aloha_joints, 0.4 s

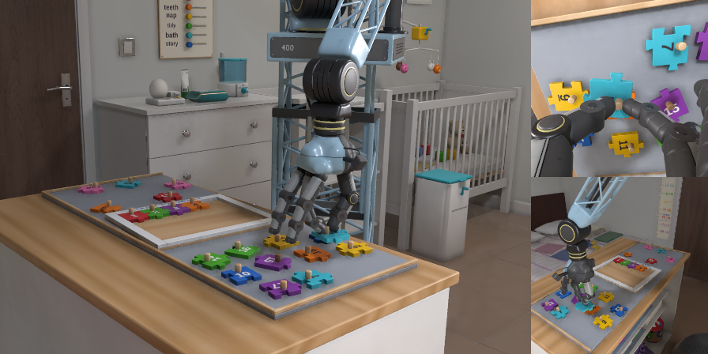R joints -36 67 -31 88 49 39 24, 765 196 92, 1 0 -100, 74 -68 0, 7, tips 0 -17 175, 30 97 176, 0 13 177, -30 98 175. Torso joints 766. Base. Camera 1973 452 480, -93 -29 -24, -30 95 1
[-0.631, 1.166, -0.539, 1.537, 0.851, 0.678, 0.422, 0.04, 0.000, -0.017, 0.175, 0.030, 0.097, 0.176, 0.000, 0.013, 0.177, -0.030, 0.098, 0.175, 0.766, 0.000, 0.000, 0.000]

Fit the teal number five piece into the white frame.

[-0.576, 1.077, -0.534, 1.812, 1.014, 0.554, 0.470, 0.00, 0.000, -0.010, 0.172, 0.030, 0.097, 0.176, 0.000, 0.004, 0.173, -0.030, 0.094, 0.176, 0.766, 0.000, 0.000, 0.000]
